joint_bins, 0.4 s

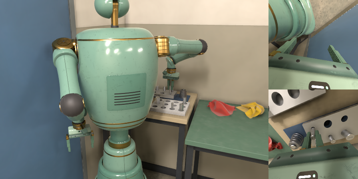R joints 82 79 -104 95 -116 76 -138, 385 -494 929, 0 0 -100, 72 70 0, 15. L joints -59 0 -8 130 15 -80 29, 33 205 775, 0 0 -100, 0 100 0, 110. Torso joints 408. Base. Camera -1053 256 1448, 90 -29 -31, -31 -95 0

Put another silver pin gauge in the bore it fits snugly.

125 127 127 126 129 123 129 1 128 128 128 128 128 128 128 255 128 128 128 128
